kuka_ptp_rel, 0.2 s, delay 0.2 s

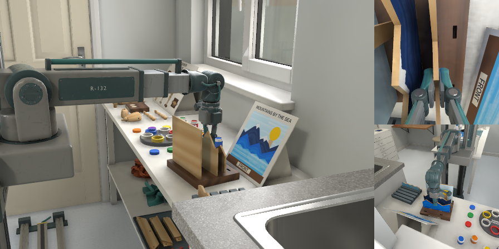R joints -10 87 66 63 0 -87 -89, 629 101 101, 0 0 -100, 99 15 0, 5. Torso joints 613. Camera 101 -1089 562, 33 90 -28, 94 -35 0

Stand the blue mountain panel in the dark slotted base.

PTP_REL {A1 -0.05, A2 0.03, A3 -0.1, A4 0.0, A5 -0.12, A6 0.03, A7 0.06}
GRIP(19.9)
